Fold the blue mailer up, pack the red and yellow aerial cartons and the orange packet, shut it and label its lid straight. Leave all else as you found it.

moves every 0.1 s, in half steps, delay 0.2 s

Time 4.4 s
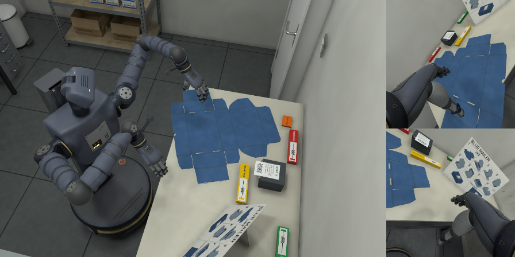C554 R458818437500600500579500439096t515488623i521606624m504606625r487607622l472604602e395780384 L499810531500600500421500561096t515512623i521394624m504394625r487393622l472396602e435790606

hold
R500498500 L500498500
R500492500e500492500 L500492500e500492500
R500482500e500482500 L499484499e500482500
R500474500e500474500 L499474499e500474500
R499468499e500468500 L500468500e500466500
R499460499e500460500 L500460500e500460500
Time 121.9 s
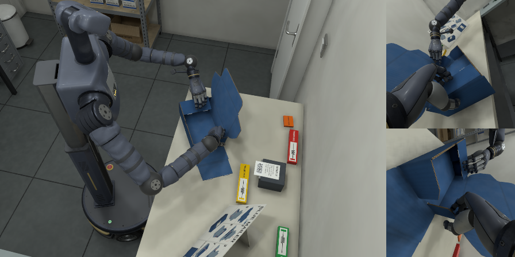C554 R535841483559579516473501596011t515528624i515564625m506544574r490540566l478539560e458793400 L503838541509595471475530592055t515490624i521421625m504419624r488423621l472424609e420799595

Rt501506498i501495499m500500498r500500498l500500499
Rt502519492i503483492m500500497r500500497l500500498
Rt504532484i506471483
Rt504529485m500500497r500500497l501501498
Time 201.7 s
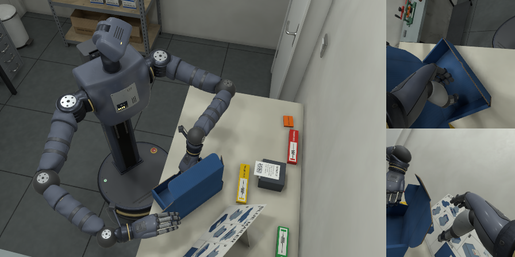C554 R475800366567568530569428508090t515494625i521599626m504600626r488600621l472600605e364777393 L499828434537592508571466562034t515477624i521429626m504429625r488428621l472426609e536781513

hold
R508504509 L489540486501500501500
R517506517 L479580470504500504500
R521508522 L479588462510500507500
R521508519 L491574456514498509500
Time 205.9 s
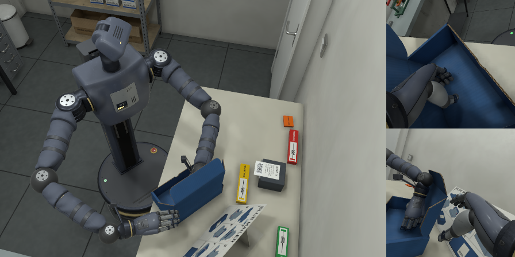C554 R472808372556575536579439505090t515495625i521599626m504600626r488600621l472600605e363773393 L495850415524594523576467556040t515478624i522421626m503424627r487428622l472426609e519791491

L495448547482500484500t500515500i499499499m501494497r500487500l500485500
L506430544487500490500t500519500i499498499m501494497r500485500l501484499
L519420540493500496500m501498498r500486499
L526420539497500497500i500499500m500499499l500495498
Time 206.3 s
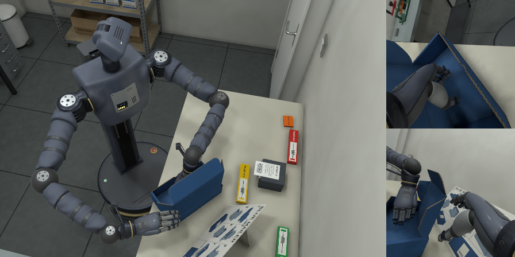C554 R473808372556575536579439505090t515495625i521599626m504600626r488600621l472600605e364773393 L495841424535593510573466559063t515487625i521409626m504410627r487418622l472414610e528788501

L532424547499500499500t500503500
L536432560r500499500
L537438567
L537440567
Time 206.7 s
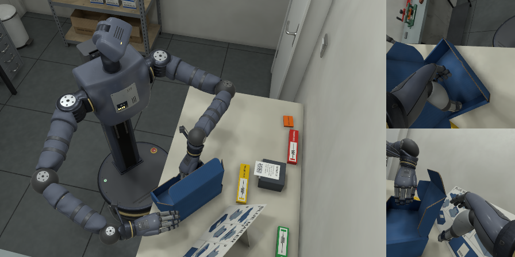C554 R473808371555575536579439505090t515495625i521599626m504600626r488600621l472600605e364773393 L501824433537593507572466560075t515498625i521408625m504408625r487408621l473410609e535780511

L528458546
L512484519
hold
hold
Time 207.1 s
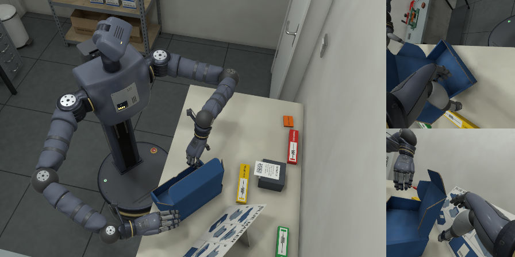C554 R473808372555575536579439505090t515495625i521599626m504600626r488600621l472600605e364773393 L507813445537593507572467560076t515499625i521408625m504408625r487408621l473410609e540775524

hold
hold
hold
R499498504 L499500501
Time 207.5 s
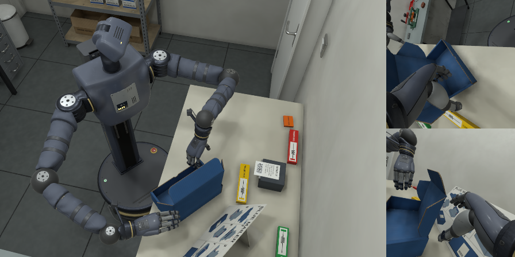C554 R473808371555575536579439505090t515495625i521599626m504600626r488600621l472600605e364773393 L507813445537593507572466560076t515498625i521408625m504408625r487407621l473410609e540774524

R497496506
R497498506 L499498501
hold
L500500500
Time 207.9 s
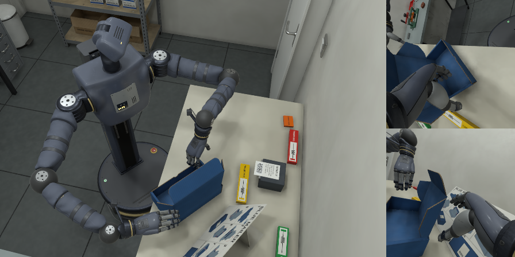C554 R472807372556575536579439505090t515495625i521599626m504600626r488600621l472600605e363773393 L507813445537593507572466560076t515498625i521408625m504408625r487407621l473410609e540774524

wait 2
L499500499
L493498496497500506500
L486496488496498513500
L479494481493498518500
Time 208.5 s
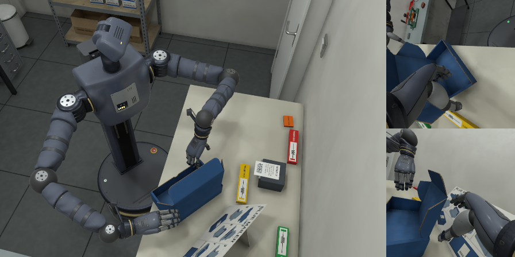C554 R472808372555575536579439505090t515495625i521599626m504600626r488600621l472600605e363773393 L507813445537593507572466560076t515498625i521408625m504408625r487407621l473410609e540774524

L472490474491498525500
L467484468488496534500
L462478461484494541500e493538493
L458470457481496549500e492548494
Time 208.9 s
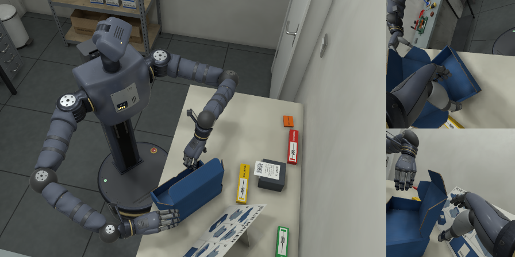C554 R472808373555575536579439505090t515495625i521599626m504600626r488600621l472600605e363773393 L502812441524597503575479562076t515498625i521408625m504408625r487407621l473410609e540777523

L455462454477496556500e490552498
L458450454471496562500e487558501
L461440457462498565500e484564507
L471432461455496566500e481568512
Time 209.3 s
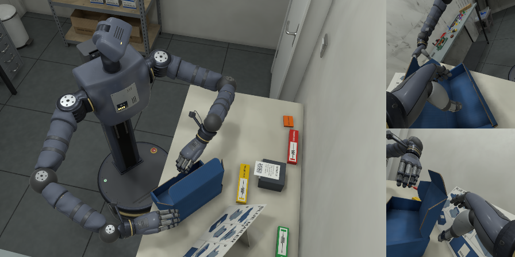C554 R472808373555575536579439505090t515495625i521599626m504600626r488600621l472600605e363773393 L492805431489599489574516565076t515498625i521408625m504408625r487408621l473410609e538786522

L486428466450492566500e480568520
L506430472447484560500e478568527
L529436478447472554500e476566532
R500498500 L550446482451462550500e474564536
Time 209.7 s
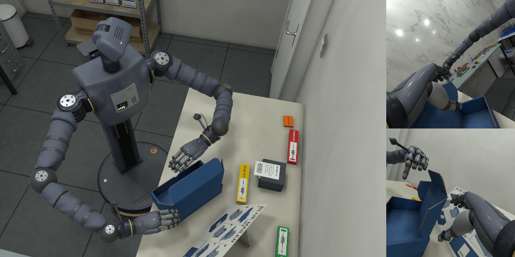C554 R472808373555575536579439505090t515495625i521599626m504600626r488600621l472600605e363773393 L484790421446574460552567553076t515498625i521408625m504408625r487408621l473410609e534800524

L571466484461452546500e471562539
L589492489475442541500e468562542
L605522493491436537500e465558548
L615556500507434533500e464552549
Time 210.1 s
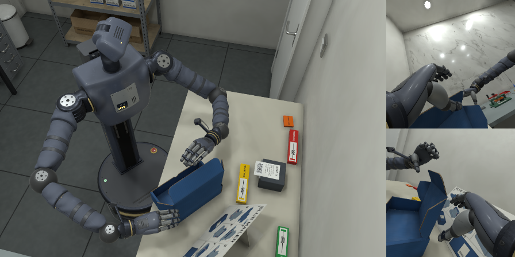C554 R472807372555575536579439505090t515495625i521599626m504600626r488600621l472600605e363773393 L494777416442531425509594532075t515498625i521408625m504408625r487408621l473410609e529813532

L613586507522436529500e464546549
L602608516536442526500e467540543
L583616522546452525500e473530538
L565614526552462522500e478520529
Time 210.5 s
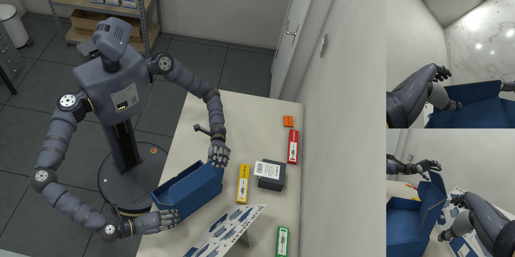C554 R472807372555575536579439505090t515495625i521599626m504600626r488600621l472600605e363773393 L520787415477524406470591530075t515498625i521408625m504408625r487408621l473410609e522824542

L550602532551468521500e486512520
L542586535548472520500e493508510
L539568534545474520500e500502500
L535552533542474520500
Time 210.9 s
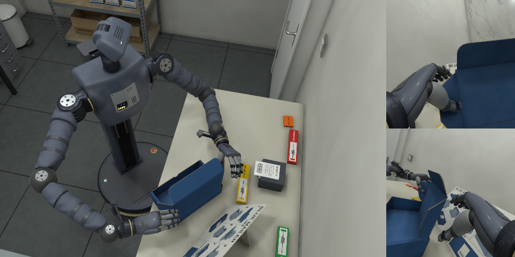C554 R472807372555575536579439505090t515495625i521599626m504600626r488600621l472600605e363773393 L535809420497551414447572544076t515498625i521408625m504408625r487408621l473410609e517829548

L533536534536474520500
L531524537531472517500
L528514537527472516500
L525508534524472516500
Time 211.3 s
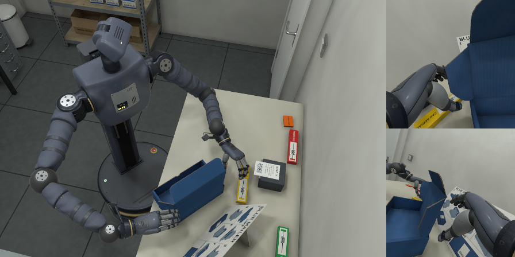C554 R472807372555575536579439505090t515495625i521599626m504600626r488600621l472600605e363773393 L544825429502577437425543551076t515499625i521408625m504408625r487408621l473410609e518828548

L522504534522474514500
L519502534520474512500e513486487
L515500533517476509500
L511500531514480509500
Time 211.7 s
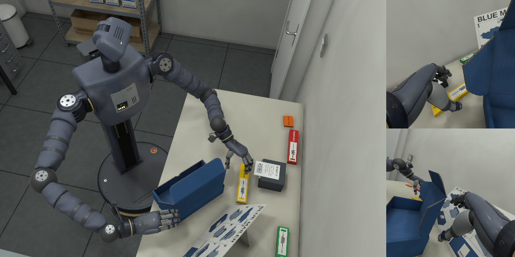C554 R472807372555575536579439505090t515495625i521599626m504600626r488600621l472600605e363773393 L550828438503588452412525540076t515499625i521408625m504408625r487408621l473410609e519827544

L508498528511482509500
L507498524511484506500
L504498518510488504500
L504498513507490504500
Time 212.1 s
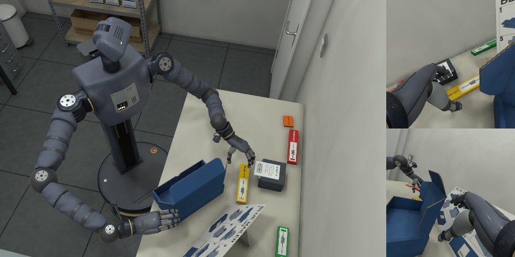C554 R472807372555575536579439505090t515495625i521599626m504600626r488600621l472600605e363773393 L552828445504593462405515527076t515499625i521408625m504408625r487408621l473410609e521825542

L504498510
L503500506501498501500
L500500503
hold
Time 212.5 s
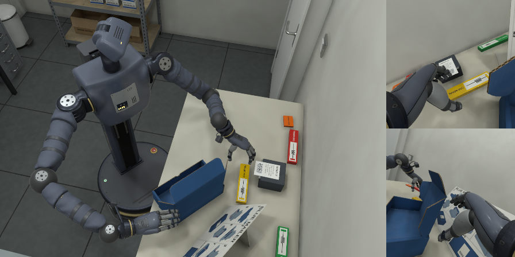C554 R472807372555575536579439505090t515495625i521599626m504600626r488600621l472600605e363773393 L553828448504594467403511521076t515499625i521408625m504408625r487408621l473410609e522824541

hold
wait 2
L504526496496498484500t500502500i500498500m500498500r500498500l499494498e493508518
L507554493493498470500
L506566494495500472500i500498500r500498500
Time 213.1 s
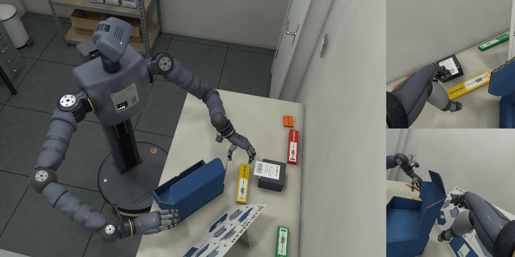C554 R472807372555575536579439505090t515495625i521599626m504600626r488600621l472600605e363773393 L553828449503594467403510520076t515499625i521408625m504408625r487408621l473410609e522824541

L506564494495500480500
L507564496
L506562497500500500500
L507544499503500511500
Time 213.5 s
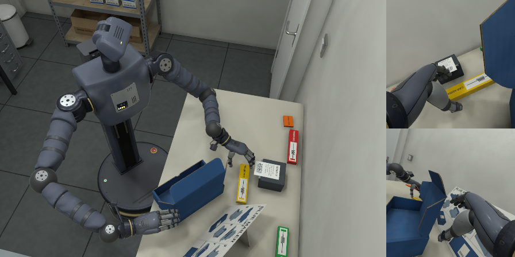C554 R472807373555575536579439505090t515495625i521599626m504600626r488600621l472600605e363773393 L555840447521591464406529519080t515501625i521406625m504406625r487405621l472404607e517829547

L508526500505500520500
L510516499505500526500e516488487
L509516497505500526500m500499500
L504510499504500516500
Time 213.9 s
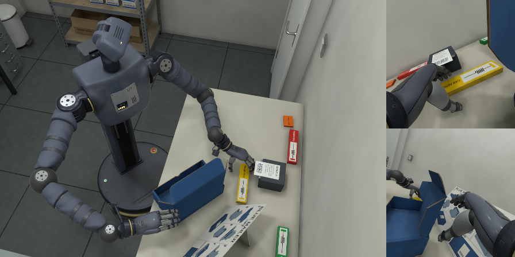C554 R472807372555575536579439505090t515495625i521599626m504600626r488600621l472600605e363773393 L557850447515593465404522519079t515501625i521406625m504406625r487405621l472404607e515830547

R500500500
hold
Lt499497500i500504500m500504500r500505500l500504501
Lt499496500i500505500m500505500l500504502
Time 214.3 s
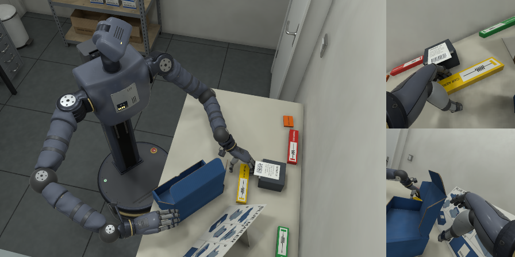C554 R472807373555575536579439505090t515495625i521599626m504600626r488600621l472600605e363773393 L557852446503595468402510520080t516500625i521406625m504406625r487405621l472404607e517829545

Li500505500m500505500r500505500
Lt500495500i500505500m500505500r500505500l500509501
Li500505500m500505500r500505500l500508501
Lt499495500i500505500m500505500r500505500l500506500
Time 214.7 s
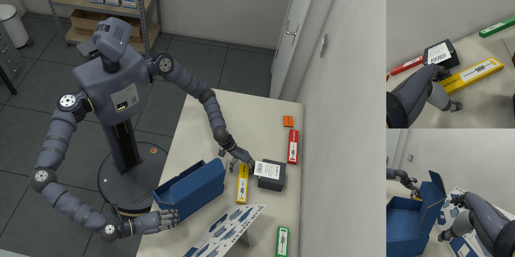C554 R472807373556575536579439505090t515495625i521599626m504600626r488600621l472600605e363773393 L557852446503595468402510520073t515498624i521411625m504411625r487411621l472408608e517829545

Lt499495500i500505500m500505500r500505500l500505500
Lt499495500i500505500m500505500r500505500l500506500
Lt499495500i500505500m500505500r500505500l500506500
Lt499495500i500505500m500505500r500505500l500505500
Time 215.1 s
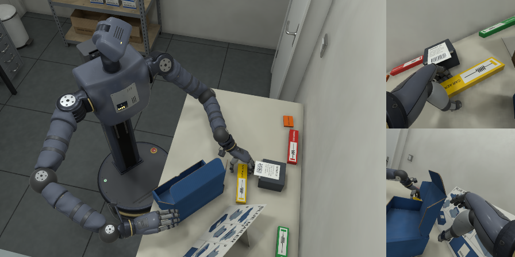C554 R472807373555575536579439505090t515495625i521599626m504600626r488600621l472600605e363773393 L557852446503595468402510520063t516495624i521417625m504417625r487417621l472418609e517829545

Lt499495500i500505500m500505500r500505500l500506500
Lt500495500i500505500m500505500r500505500l500506500
Lt500494500i500505500m500505500r500505500l500505500
Lt500494500i500505500m500505500r500505500l500505500
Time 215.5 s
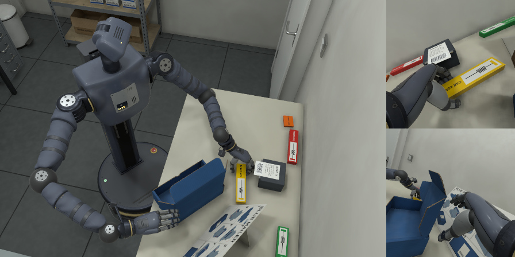C554 R472807373555575536579439505090t515495625i521599626m504600626r488600621l472600605e363773393 L557852446503595468402510520052t515490624i521423625m504424625r487424621l472427609e517829545

Lt499494500i500505500m500505500r500505500l500505500
Lt499499500i500501500m500505500r500505500l500505500
Lm500505500r500505500l500505500
Lt500495499i500503499m500500499r500504500l500499500
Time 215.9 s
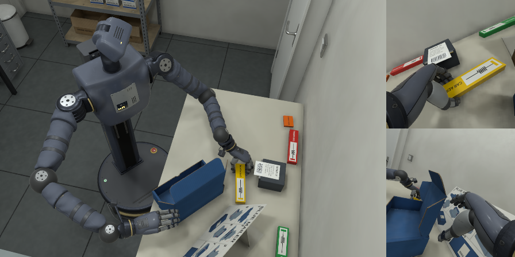C554 R472807373555575536579439505090t515495625i521599626m504600626r488600621l472600605e363773393 L557852446503595468402510520043t516486625i521428626m504430626r488430621l472433609e517829545

Lt500489499i500506499m500500499
Lt500485498i500507499m500501499
Lm500503499
Lm500504499l500501500
Li500508498
Lr500503499
hold
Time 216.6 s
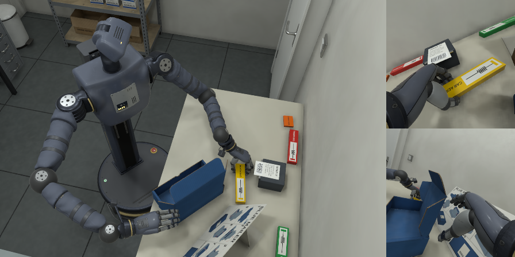C554 R472807372555575536579439505090t515495625i521599626m504600626r488600621l472600605e363773393 L557852446503595468403510520040t516485624i521429625m504431625r487433622l472434609e517829545

L500496503
L497470514
L494442528499500501500
L496440557496506504500
L500452583493514510500
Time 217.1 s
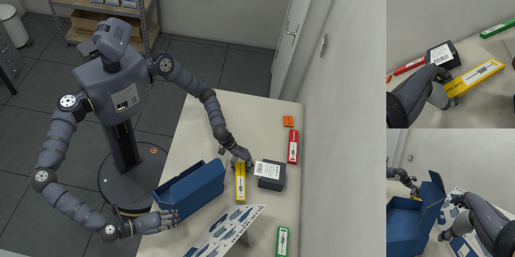C554 R473808372555575536579439505090t515495625i521599626m504600626r488600621l472600605e363773393 L557848448503595468402510520040t516485624i521429625m504431625r487434621l472434609e518828546

L501460596491518514500
L500462592491520514500e511440618
L496476557496514510500
hold
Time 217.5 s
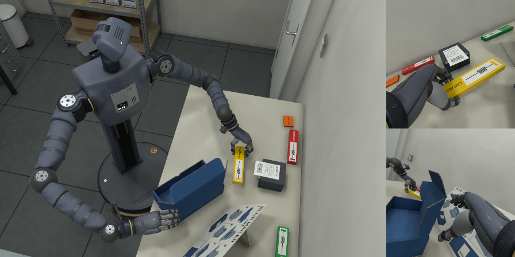C554 R473807373555575536579439505090t515495625i521599626m504600626r488600621l472600605e363773393 L556838466493593463404504529040t516485624i521429625m504431625r487434621l472434609e521822564

L499500499
hold
L497496506500502500500
L477474525500514506500
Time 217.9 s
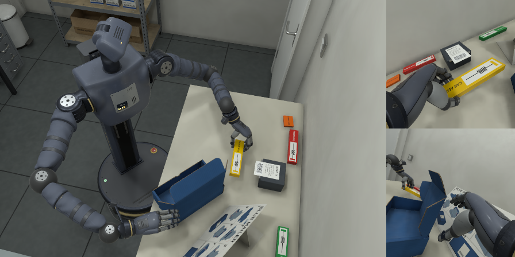C554 R472808372555575536579439505090t515495625i521599626m504600626r488600621l472600605e363773393 L555836470489592462406502533040t516485624i521429625m504431625r487434621l472434609e522816573

L450454540501526510500
L426450524503528509500
L411456497504526507500
L410466470504524504500
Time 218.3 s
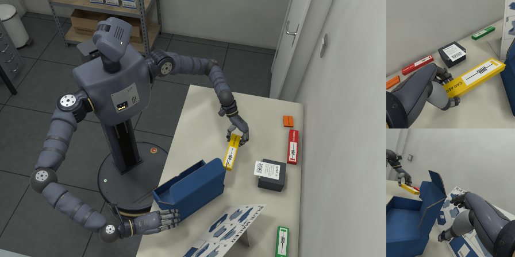C554 R473807372555575536579439505090t515495625i521599626m504600626r488600621l472600605e363773393 L550831475482592464409498542040t516485624i521429625m504431625r487434621l472434609e522810579

L414476452503522503500
L422482437501520501500
L427484428500520500500
L430488423500520500500
